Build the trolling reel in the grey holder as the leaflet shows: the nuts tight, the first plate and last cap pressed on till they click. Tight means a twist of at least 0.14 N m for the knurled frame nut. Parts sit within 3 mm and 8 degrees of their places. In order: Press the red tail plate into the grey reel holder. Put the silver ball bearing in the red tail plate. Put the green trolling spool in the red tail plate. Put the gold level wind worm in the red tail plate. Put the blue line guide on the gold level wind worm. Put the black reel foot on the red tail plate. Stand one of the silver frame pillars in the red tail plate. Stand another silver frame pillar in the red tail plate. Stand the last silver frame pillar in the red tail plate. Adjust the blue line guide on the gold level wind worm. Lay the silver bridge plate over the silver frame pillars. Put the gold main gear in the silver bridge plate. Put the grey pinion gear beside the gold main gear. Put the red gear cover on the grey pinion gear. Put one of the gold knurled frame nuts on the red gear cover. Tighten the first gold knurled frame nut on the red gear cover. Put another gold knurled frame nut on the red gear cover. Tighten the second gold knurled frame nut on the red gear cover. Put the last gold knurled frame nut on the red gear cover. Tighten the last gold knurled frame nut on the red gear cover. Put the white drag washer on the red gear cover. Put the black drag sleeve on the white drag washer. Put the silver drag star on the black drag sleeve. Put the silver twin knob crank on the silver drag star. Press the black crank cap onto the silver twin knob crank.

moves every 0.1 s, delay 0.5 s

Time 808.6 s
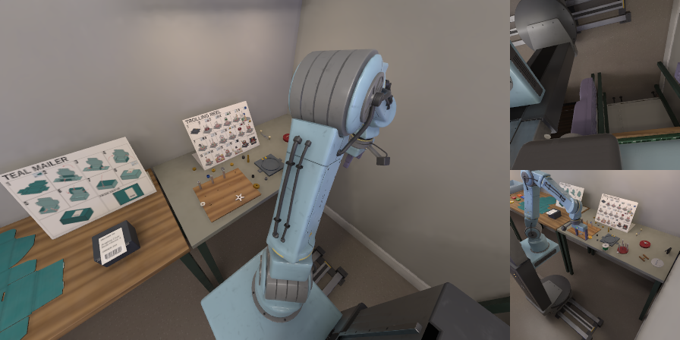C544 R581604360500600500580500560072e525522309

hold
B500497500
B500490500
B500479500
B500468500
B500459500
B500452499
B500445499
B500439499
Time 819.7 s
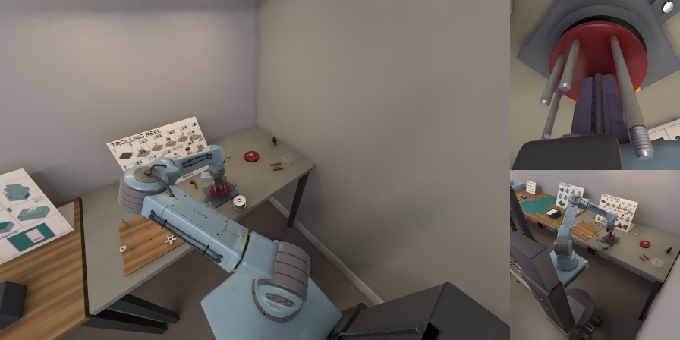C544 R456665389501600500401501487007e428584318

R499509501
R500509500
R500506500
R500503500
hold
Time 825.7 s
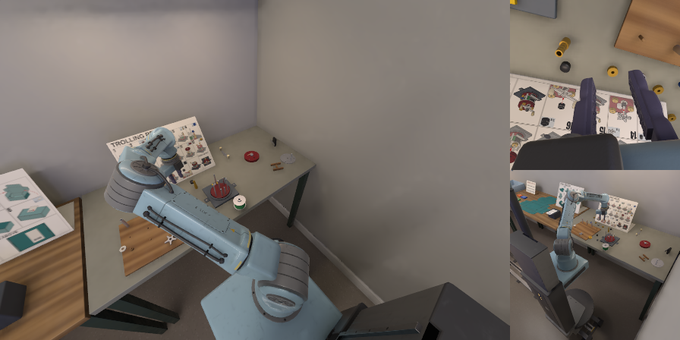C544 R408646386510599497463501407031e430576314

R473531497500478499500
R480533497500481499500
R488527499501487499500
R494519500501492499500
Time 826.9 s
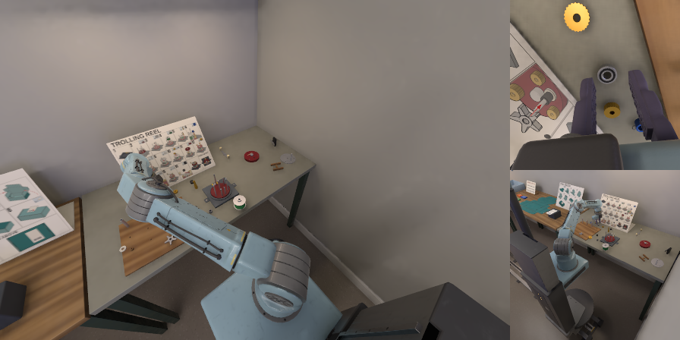C544 R383670384516598506534501406031e425600320

R499511500
R500509500
R500505500
R501502499
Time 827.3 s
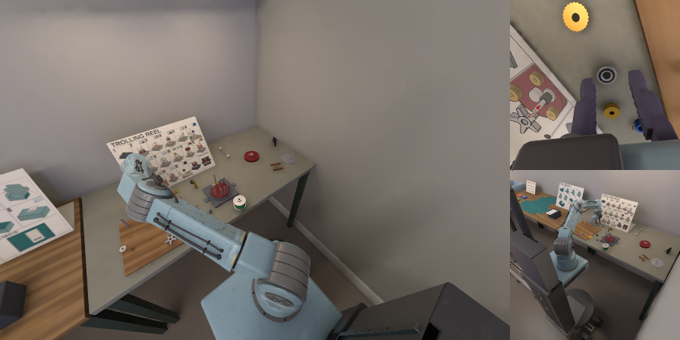C544 R382672384516598506534500406031e425601320

hold
R500500499
hold
R500500500500500500484
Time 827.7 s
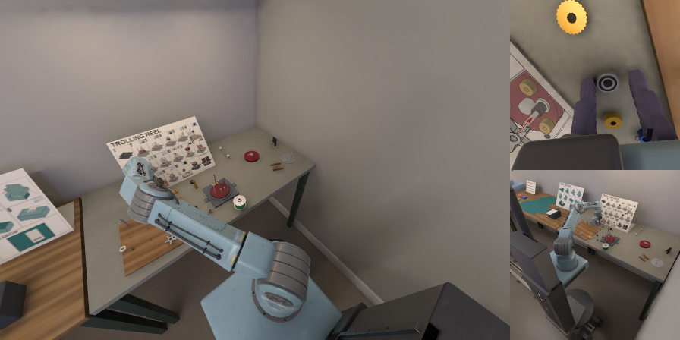C544 R382675384516598506534501406031e424603321

hold
hold
hold
hold
hold
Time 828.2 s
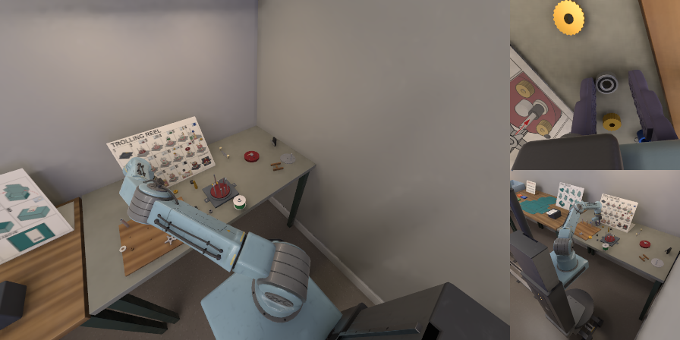C544 R382675384516598506534501406031e424603320

R500500500500500500490
hold
hold
hold
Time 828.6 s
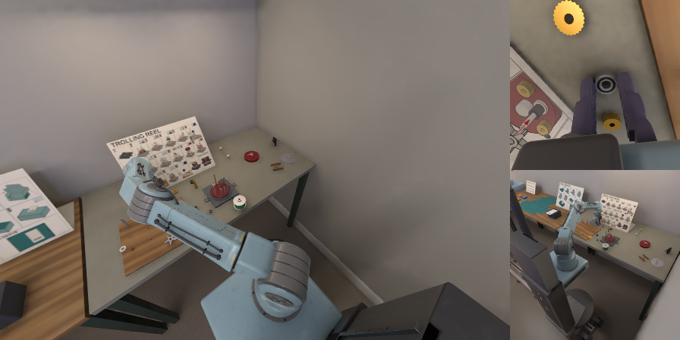C544 R382675384516598506534501406021e424602320

hold
R501489500500499500500
R502477500500498500500
R508464500500495500500
